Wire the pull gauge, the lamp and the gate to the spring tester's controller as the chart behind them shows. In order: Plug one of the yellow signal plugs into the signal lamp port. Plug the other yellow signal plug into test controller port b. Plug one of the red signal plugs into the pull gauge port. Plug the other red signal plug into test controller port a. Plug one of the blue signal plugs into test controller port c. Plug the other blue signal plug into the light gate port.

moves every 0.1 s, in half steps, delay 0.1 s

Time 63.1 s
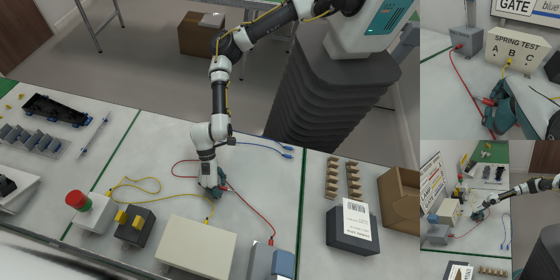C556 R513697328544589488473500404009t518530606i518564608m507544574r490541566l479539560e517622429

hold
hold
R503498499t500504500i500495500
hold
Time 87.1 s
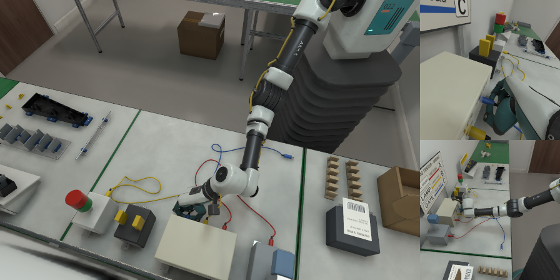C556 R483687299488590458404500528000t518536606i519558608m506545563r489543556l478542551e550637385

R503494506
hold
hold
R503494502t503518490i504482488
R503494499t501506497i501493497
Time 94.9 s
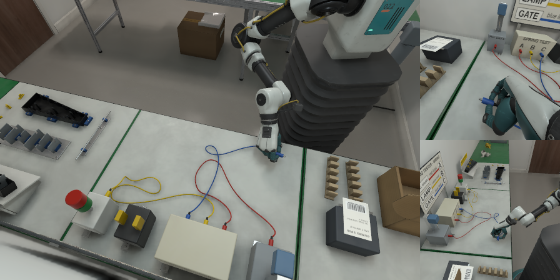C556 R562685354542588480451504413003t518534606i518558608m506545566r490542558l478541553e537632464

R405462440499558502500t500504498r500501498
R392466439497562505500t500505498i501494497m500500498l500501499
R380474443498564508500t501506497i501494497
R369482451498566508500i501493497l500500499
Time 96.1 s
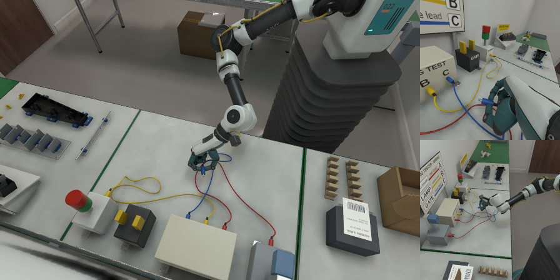C556 R488677337490588454401494510002t518534606i520557608m506545563r489543556l478542551e517621436

R371490506500560496500
R392498502503554490500
R429510495505540487500
R464516490504524489500
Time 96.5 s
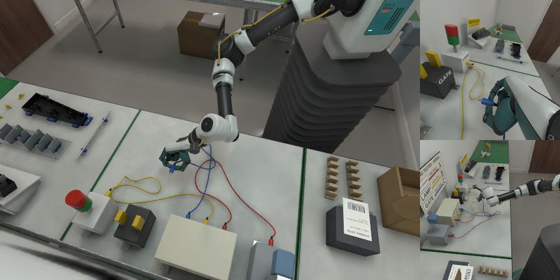C556 R466676338479589460410499543002t518534606i520557608m506545563r489543556l478542551e520626424

R491514492
R501506498503504499500t502507497i500494496
R503500502t501504498i499496498
Rt501503498i499497498r500500501l501500501
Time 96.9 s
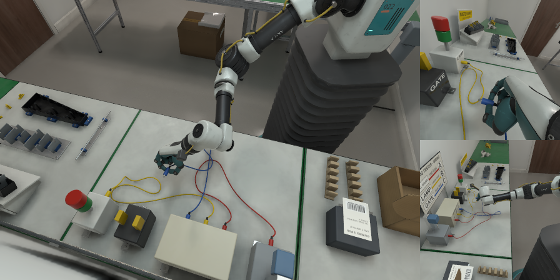C556 R465678337480591463412500547002t518534607i519557608m506545563r489543556l478542551e523629420

Rm500500501
Rm500500502r500499501
Rr500499501l501499501 B499497502
B496491507
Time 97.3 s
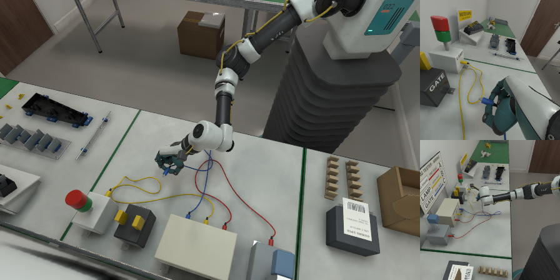C556 R465678337480591463412500547002t519534606i518558608m506545565r490542557l478541552e523629420

B492484513
B489476519
B486470523
B485467526
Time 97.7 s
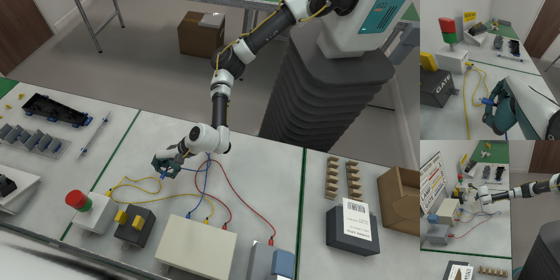C556 R460678332482591462410500543002t519534606i518558608m506545565r490542558l479541552e515629418

B484466527
B485466526
B486470524
B489476520
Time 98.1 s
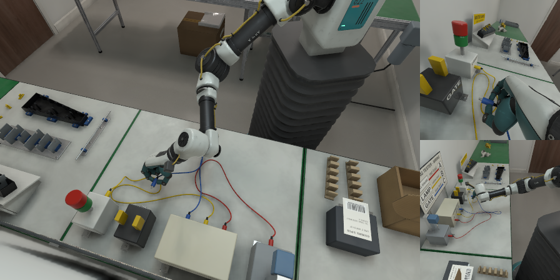C556 R454679325485591461407500536002t519534606i518558608m506545565r490542558l479541552e502629414

B492483514
B496490507
R505494499500500500500
hold
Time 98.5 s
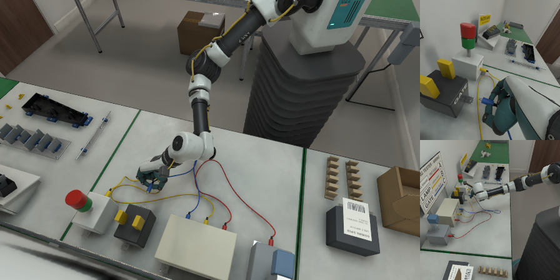C556 R452678322486591460406500534002t519534606i518558608m506545565r490542558l479541552e498629413

R503496499
hold
hold
hold
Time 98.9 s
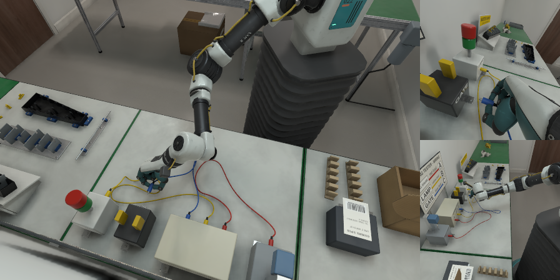C556 R453678322486591460406500534002t519534606i518558608m506545565r490542558l479541552e498629413

hold
hold
R499516495
R496534486
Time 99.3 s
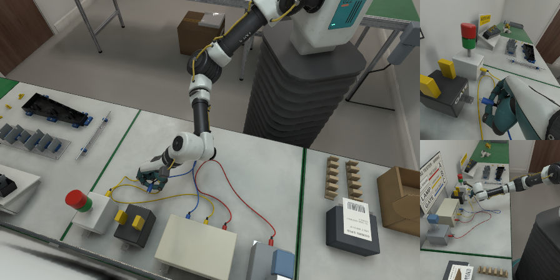C556 R452679322486591460406500534002t519534606i518558608m506545565r490542558l479541552e498629412

R494546483
R497536482i501495498
R499522490t500503499m500500499
hold
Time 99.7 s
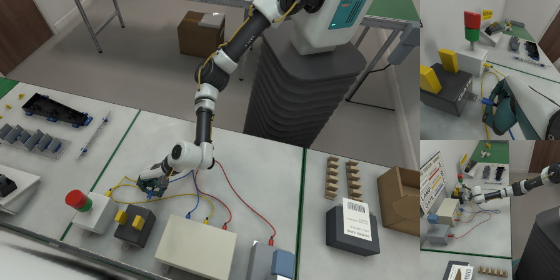C556 R451687319486591460406500534002t519534606i518558608m506545565r490542558l479541552e505635407

Rm500499500
Ri501496498m500500501
hold
hold
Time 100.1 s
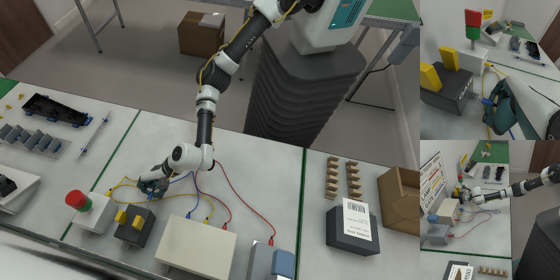C556 R451687319486591460406500534002t518533607i519557608m506544565r490542558l479541552e506635407

hold
R500494504
hold
hold
hold
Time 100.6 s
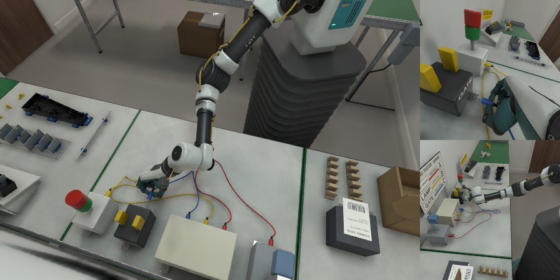C556 R451687319486591460406500534003t518533607i519557608m506545565r490542558l479541552e505634407

R501496494
R499496486500498500500
R498498480499496502500
R495498476499494502500
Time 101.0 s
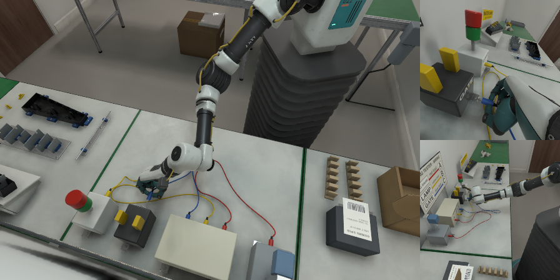C556 R451687318486591460406500533003t518533607i519557608m506545565r490542558l479541552e506635406

R496496479
R497494482497498501500
R498496487
R498498487
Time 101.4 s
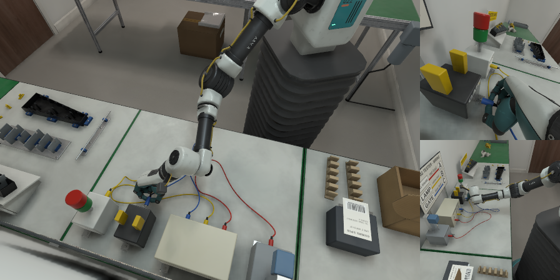C556 R449687313486590459405500531003t518533607i519557608m506545565r490542558l479541552e509635401

R499496490
R500496493
R499496497
R500496496
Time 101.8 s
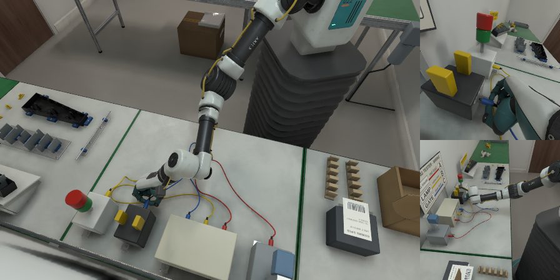C556 R449687311486590459405500531003t518533607i519557608m506545565r490542558l479541552e510635399

hold
Rt501504498
R503496499t501505498i501495497m500500499r500501499
Rt501506498i501494497m500500498l500501499
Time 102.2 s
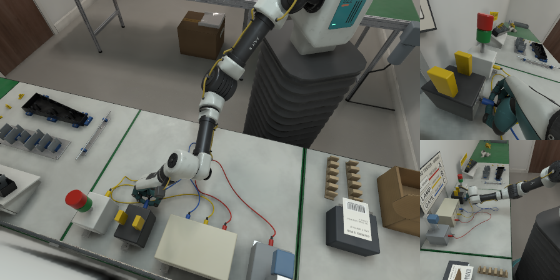C556 R449687311486590459405500531002t518533606i519557608m506545565r490542558l479541552e510635398

Rt501507497i501493496
Rt502513494i502488493m499500500
R502496497t503521488i504481487m500500501l500500501
Rt504524485i505478484l501500500
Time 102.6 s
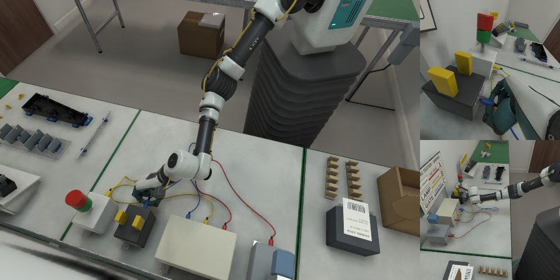C556 R449687311486590459405500531001t518534606i518557607m506545564r490543557l478542551e510635398

Rm500500499
R502496497r500500499l500500499
hold
R501494494t504524484
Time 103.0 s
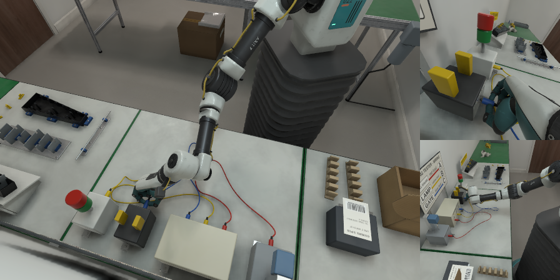C556 R449687311486590459405500531001t518535606i518557608m506545563r490543556l478542551e511635398

R502494492
R502494489
R504494486
R502494485
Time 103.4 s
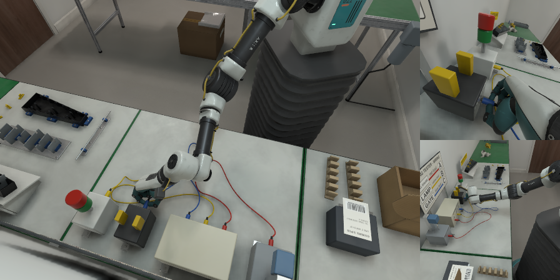C556 R449687310486590459405500531001t517535606i518557608m506544563r490543556l478542551e511635397

R503494483
R503492483
R504492481
Rt505523485i506477482
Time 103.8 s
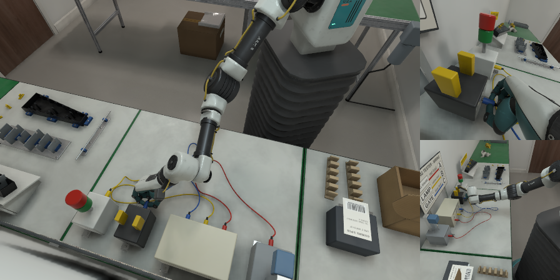C556 R449687309486590459405500531000t517536606i518558608m506544563r490543556l478542551e512634395

R504494486
R504494489
R504496489
R502496492
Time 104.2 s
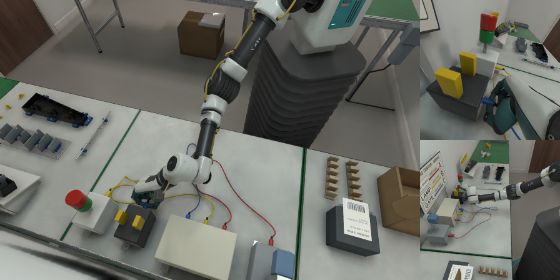C556 R448687309486590459405500531000t517536606i518558608m506544563r490543556l478542551e513634394

R501496498
R501496503500498500500
R502496508
R502494508
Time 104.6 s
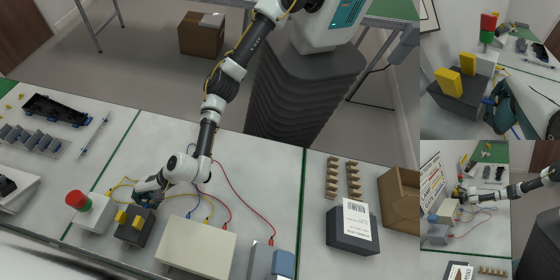C556 R448687309486590459405500530000t518535606i518557608m506544563r490543556l478542551e512634396

Rt503521487i505478484m500501499
Rt502517490i504482487r500501499l500501499
Rt503515492i504484489
Rt502518490i504482487
Rt502515492i503485490
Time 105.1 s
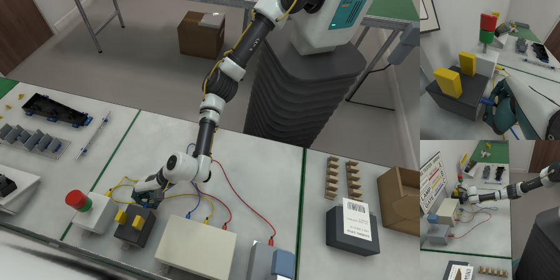C556 R448687309487590459405500530001t519535607i518557608m506545562r490543555l477543550e511634396

R501496503t500505497i501494497
R500496500t500499500i500501500
Rt500497500i499503500
Rt500495501i499505500
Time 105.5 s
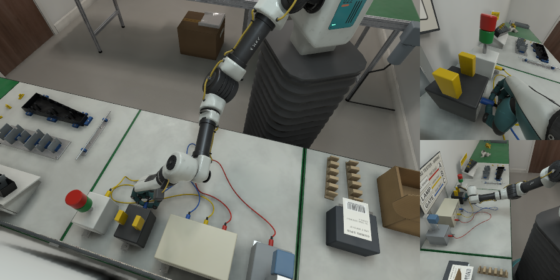C556 R448687309486590459405500531004t518533607i518559608m506545562r490544555l477543550e511634396

Rt500494500i499507499m500499505r500499502l501498503
R502492504m500499506r500498506l501497505
R505474508t500500499i500502500m500498508r500496506l501497506
R509450512m500499507r500498506l500499503
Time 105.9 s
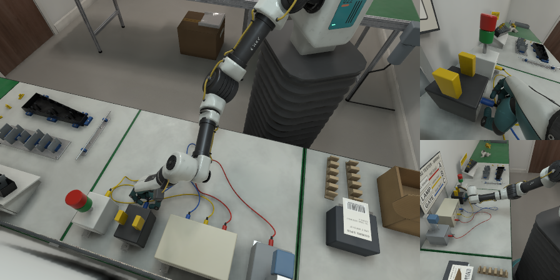C556 R448686310486590459405500531012t518528607i517565608m506544568r490541560l478540555e511634397

R516422524497500501500r500500504l500500502
R528402535497498501500t499501500m500500503r500501503l501500502
R539406548497496501500m500500502r500500502l501500502
R548422556497496501500r500500502
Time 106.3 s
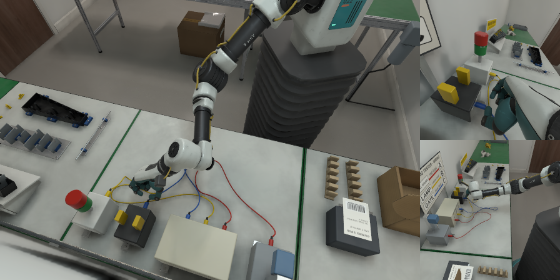C556 R452671315486589457405499530009t518529606i518565608m506543573r490541565l479539557e498628409

R552442558l500500502
R546456548498498499500r500500501
R537470536
R526486522
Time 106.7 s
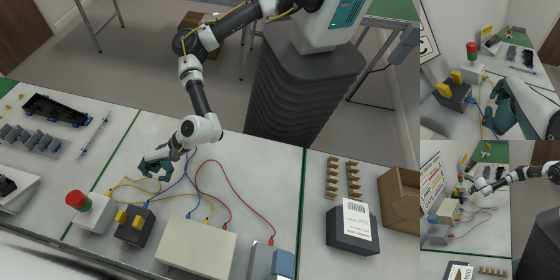C556 R460663324486588455404499529009t517530606i518565608m506543574r490541566l479539559e486613417

hold
hold
hold
hold
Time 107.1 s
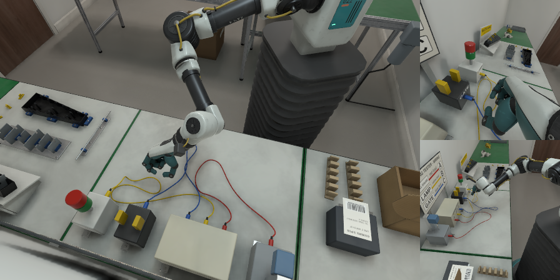C556 R462662325487589455404500529009t517530606i518565608m506543574r490540566l479539559e481600417

hold
hold
hold
hold
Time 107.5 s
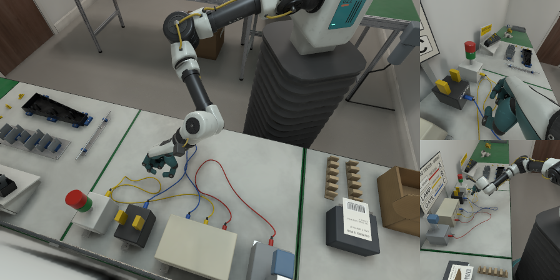C556 R462662325487589456404500529009t517530606i518565608m506543574r490540566l479539559e481600417

hold
hold
hold
hold
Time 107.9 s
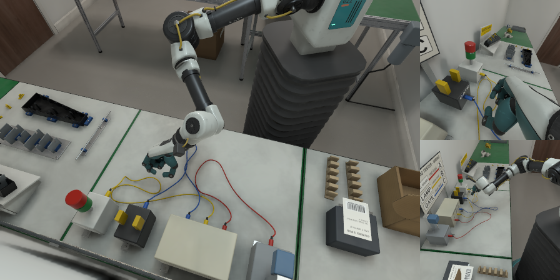C556 R462662325487589456404500529009t517530606i518565608m506543574r490540566l479539559e481600417

done
